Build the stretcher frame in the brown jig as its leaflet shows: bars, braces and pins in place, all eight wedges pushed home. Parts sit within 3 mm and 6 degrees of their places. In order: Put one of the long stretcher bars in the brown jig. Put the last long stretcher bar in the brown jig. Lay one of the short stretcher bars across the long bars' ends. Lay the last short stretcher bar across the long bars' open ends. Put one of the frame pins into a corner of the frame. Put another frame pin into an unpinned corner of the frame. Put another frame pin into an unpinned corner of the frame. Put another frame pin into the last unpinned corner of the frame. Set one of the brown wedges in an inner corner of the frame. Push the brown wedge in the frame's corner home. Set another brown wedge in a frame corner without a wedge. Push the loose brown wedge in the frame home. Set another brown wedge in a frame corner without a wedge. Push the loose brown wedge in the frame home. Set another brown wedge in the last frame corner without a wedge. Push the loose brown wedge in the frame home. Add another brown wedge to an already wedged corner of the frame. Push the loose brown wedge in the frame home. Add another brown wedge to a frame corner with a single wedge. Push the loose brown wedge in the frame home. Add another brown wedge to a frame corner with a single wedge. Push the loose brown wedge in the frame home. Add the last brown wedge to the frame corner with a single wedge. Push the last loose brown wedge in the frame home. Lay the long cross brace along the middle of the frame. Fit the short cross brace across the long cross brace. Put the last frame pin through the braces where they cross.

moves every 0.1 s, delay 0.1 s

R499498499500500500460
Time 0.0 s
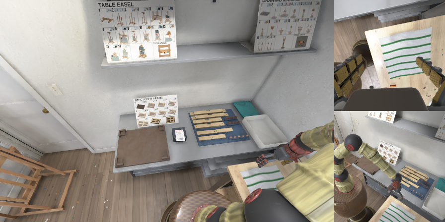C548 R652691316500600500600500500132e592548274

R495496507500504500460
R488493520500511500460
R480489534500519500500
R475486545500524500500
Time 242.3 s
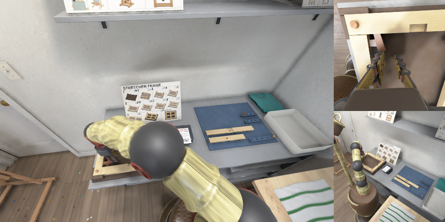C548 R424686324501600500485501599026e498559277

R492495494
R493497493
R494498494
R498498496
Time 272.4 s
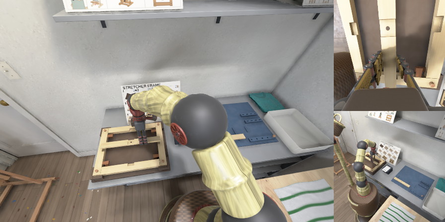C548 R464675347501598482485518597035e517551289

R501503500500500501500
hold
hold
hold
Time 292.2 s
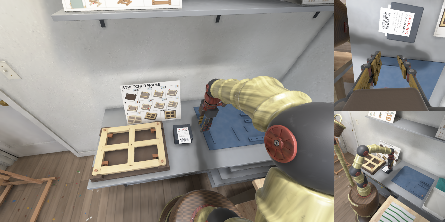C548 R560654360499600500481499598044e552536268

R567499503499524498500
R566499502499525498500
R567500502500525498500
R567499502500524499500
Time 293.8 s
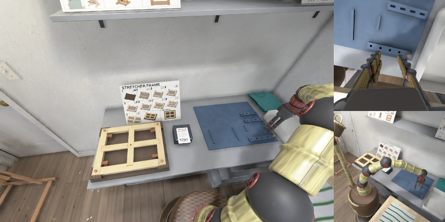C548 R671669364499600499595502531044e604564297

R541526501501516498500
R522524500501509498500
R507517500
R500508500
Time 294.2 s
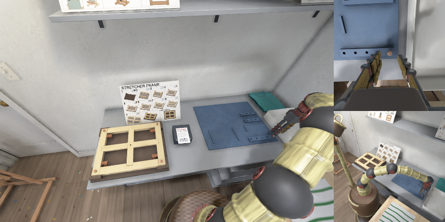C549 R685679364499600500599501513044e611572299

R499500499500500499500
hold
hold
R499505500
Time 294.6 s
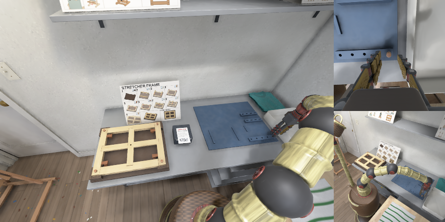C548 R685681364500600500599500513044e612573300

R499510501
R498511501
R498508501
R498504500
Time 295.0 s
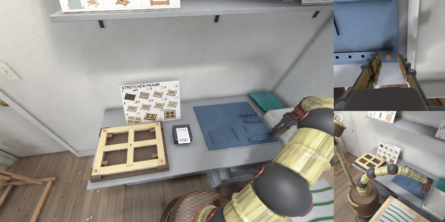C549 R685685365500600500599500513044e612575301

hold
hold
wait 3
R498497499
hold
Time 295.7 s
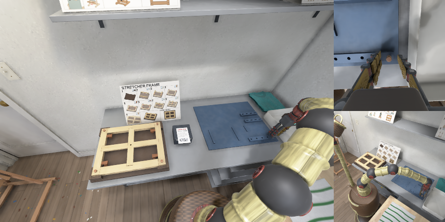C549 R685687365500600500599500513044e613576301

hold
hold
R499499499500500500460
R499498499500500500460
R499498498500500500460
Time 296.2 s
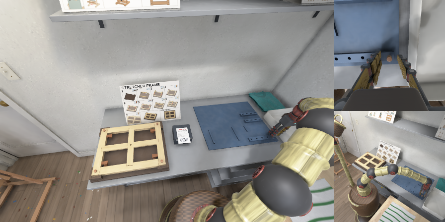C549 R685687365500600500599500513044e613576301

hold
R499498499
R499498499500500500462
R499498499
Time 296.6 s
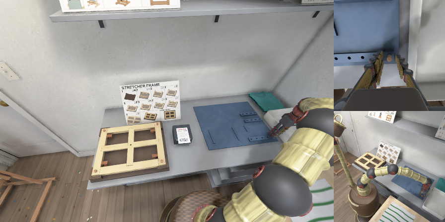C548 R685687365500600500599500513026e613576301

hold
hold
hold
hold
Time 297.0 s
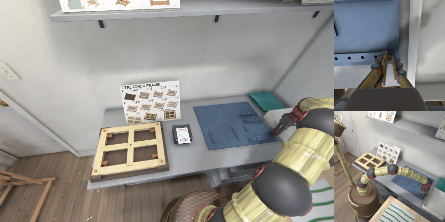C549 R685687365500600500599500513012e613576301

hold
R499484499
R496470499
R485463498
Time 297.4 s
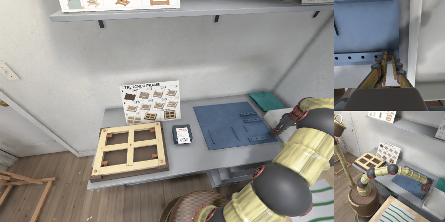C549 R685685365500600499599500513012e612575301

R472467497
R456471496
R445473494
R439476494
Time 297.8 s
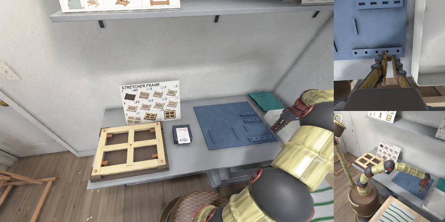C549 R670670364501600500599499513012e598559294

R438478494
R438482494
R438485494
R436489493
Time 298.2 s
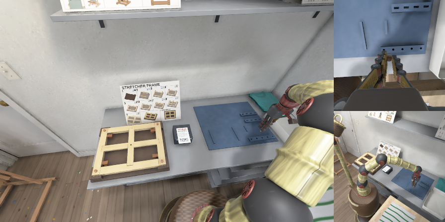C548 R648662362501600500599499513012e585550289

R435491493
R435493493
R435495494500499501500
R435497494
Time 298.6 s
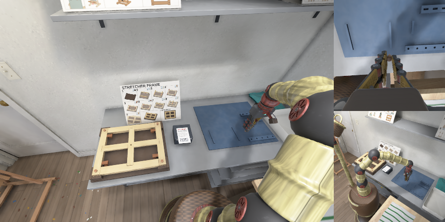C548 R617659359501600500599499513012e567541278

R435498494
R435499493
R435499494
R435499494
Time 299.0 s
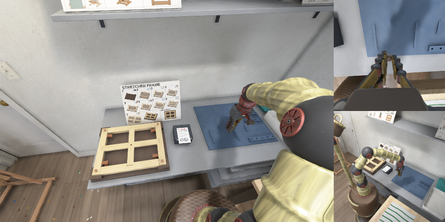C548 R592658357502600500599498513012e559538272

R435499494
R436499494
R436499494
R435499494
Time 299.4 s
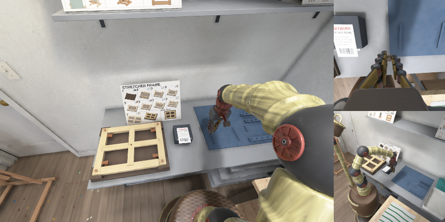C548 R565658355502600500599498513012e551536266

R435499494
R436499494
R436499494
R436499494
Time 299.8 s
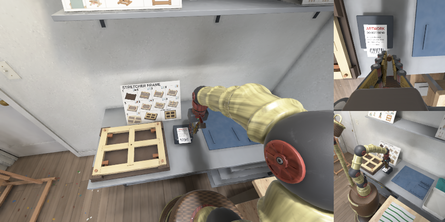C548 R537658352502600500599498513012e546536263

R436499494500499502500
R436500494
R436501494
R436502494
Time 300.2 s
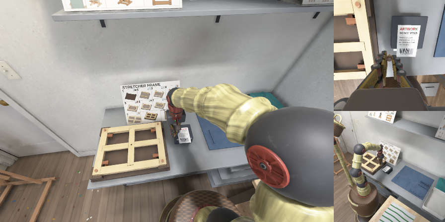C548 R509659350502600500599498514012e540536266

R436503494
R436504494
R436506494
R436508494
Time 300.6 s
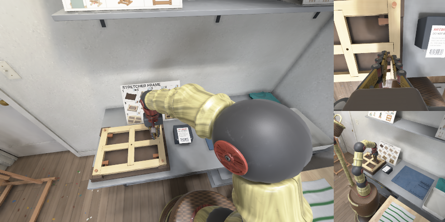C548 R478661347502600500599499514012e527540274

R437510494
R440511494
R447512495
R466516497
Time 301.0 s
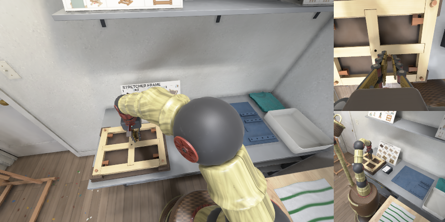C548 R454665345502600500599499514012e517544279

R486518498
R498512499
hold
hold
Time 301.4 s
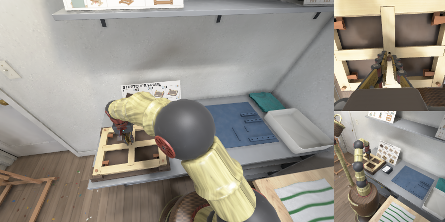C548 R445672344500600500599500514012e510548282

hold
R500499500
hold
hold
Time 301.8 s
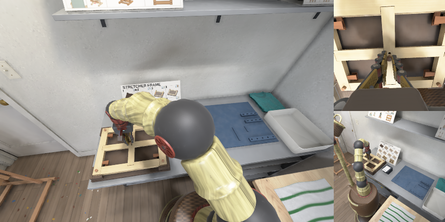C548 R445672344500600500599500514012e510548282

R502498500
hold
hold
hold
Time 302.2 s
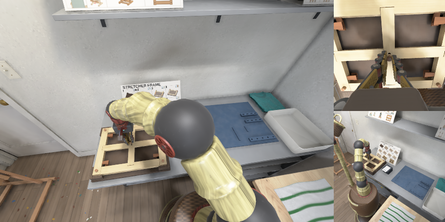C548 R445672344500600500599500514012e510548282

R502502499500500501500
R502505499500500503500
R502505499
R502504499
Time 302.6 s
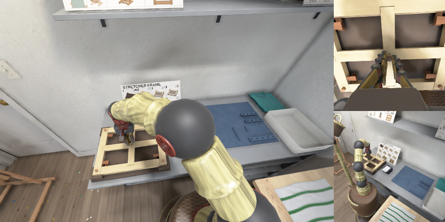C548 R446674344498600500599503514012e511549282

R501506499
R501508498
R501509498
R501508499
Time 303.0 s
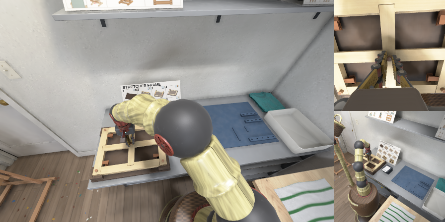C548 R446677344498600499599502514012e510550283

hold
R501500499
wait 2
R501499499500500500540
R501499499500500500540
R501499499500500500540
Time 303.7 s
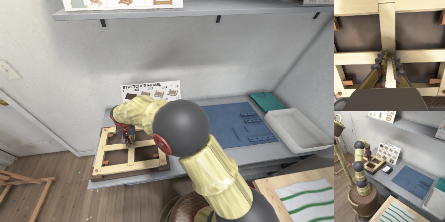C548 R446679344498600500599502514012e509551284

R501499499500500500540
R501499499500500500540
R501498499500500500540
R501497499500500500540
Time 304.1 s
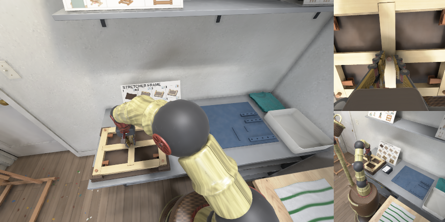C548 R446680344498600499599502514031e509551284

R501498499500500500539
R501498499
hold
hold
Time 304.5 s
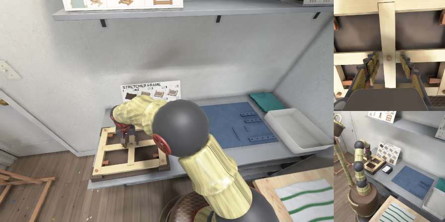C548 R446679344498600499599502514066e509551284

hold
R501491499
R501479499
R503468499
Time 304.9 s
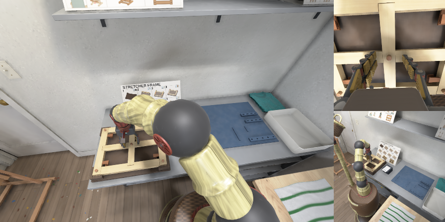C548 R446677344498600499599502514070e509550284

R507463499
R515459499
R525454500
R536456499
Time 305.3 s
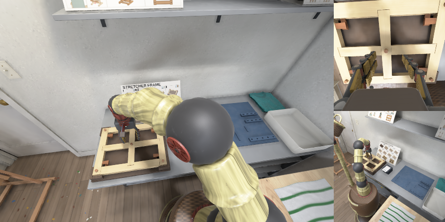C548 R452659344497600500599503514070e519542276

R547466498500500500500
R555479498
R559488498
R560494498
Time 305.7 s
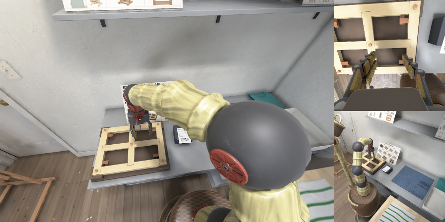C548 R474649344496600500599504515070e533536267

R560497498
R559499498
R557500498
R548499498
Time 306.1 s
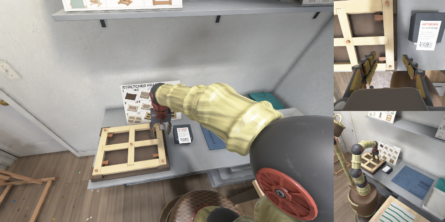C548 R496648343496600500599504515070e540534261

R534499498
R520499499
R509500499
hold
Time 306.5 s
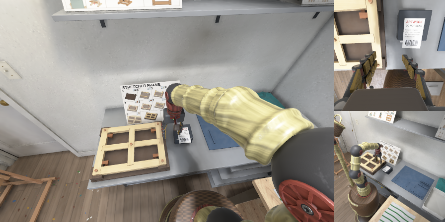C548 R508648343497600500599503515070e544534256

hold
R501498499
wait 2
R502498499
hold
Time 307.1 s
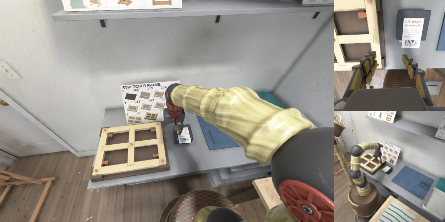C548 R508648343498600500599502514070e544533256

hold
hold
hold
hold
